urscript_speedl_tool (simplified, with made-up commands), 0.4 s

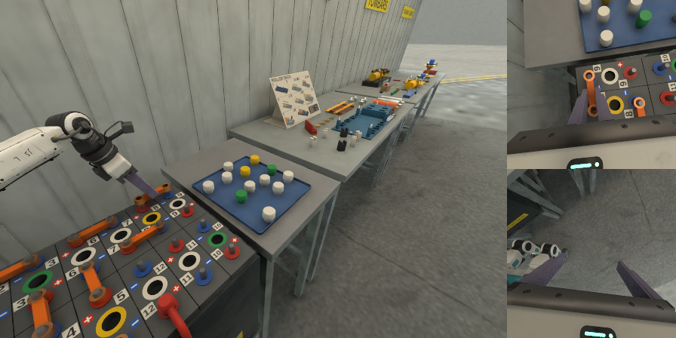R 492 256 210, 0 100 0, 99 0 13, 128. L -313 397 487, 28 91 30, 73 0 -68, 17. Base. Camera 464, 0 54 84, 100 0 0

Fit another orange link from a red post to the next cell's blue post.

right: speedl(in_tool([0.000, 0.000, 0.000, 0.00, 0.00, 0.00]), a=5)
right: rq_move(0)
left: speedl(in_tool([-0.023, -0.001, 0.055, -0.01, -0.01, 0.00]), a=5)
left: rq_move(196)
set_base([0.000, 0.000, 0.000])
